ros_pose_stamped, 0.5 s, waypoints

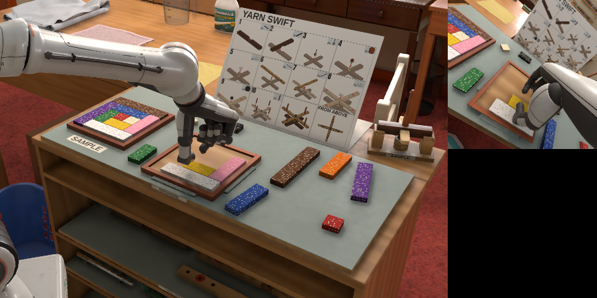R 518 231 913, -7 -3 -100, 72 69 -7, 18, tips 25 39 155, 24 92 158, 9 64 89, -15 61 80, -32 59 72. Base. Camera 287 -770 1563, 24 82 -52, 96 -27 1
pose: {position: {x: 0.5179, y: 0.2311, z: 0.9132}, orientation: {x: -0.393, y: -0.919, z: 0.028, w: 0.025}}
gripper: {position: 0.0179}
thumb: {thumb_x: 0.0249, thumb_y: 0.0387, thumb_z: 0.1552}
index: {index_x: 0.0242, index_y: 0.0916, index_z: 0.1576}
middle: {middle_x: 0.0091, middle_y: 0.0643, middle_z: 0.0894}
ring: {ring_x: -0.0148, ring_y: 0.0608, ring_z: 0.0796}
little: {little_x: -0.0316, little_y: 0.0591, little_z: 0.0724}
base: {forward: 0.0000, left: 0.0000, turn_left: 0.000}

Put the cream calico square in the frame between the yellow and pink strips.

pose: {position: {x: 0.5329, y: 0.3540, z: 0.9262}, orientation: {x: -0.168, y: -0.986, z: 0.012, w: 0.007}}
gripper: {position: 0.0311}
thumb: {thumb_x: 0.0231, thumb_y: 0.0300, thumb_z: 0.1570}
index: {index_x: 0.0232, index_y: 0.1026, index_z: 0.1585}
middle: {middle_x: 0.0091, middle_y: 0.0619, middle_z: 0.1045}
ring: {ring_x: -0.0145, ring_y: 0.0587, ring_z: 0.0896}
little: {little_x: -0.0300, little_y: 0.0562, little_z: 0.0826}
base: {forward: -0.0001, left: 0.0002, turn_left: 0.000}
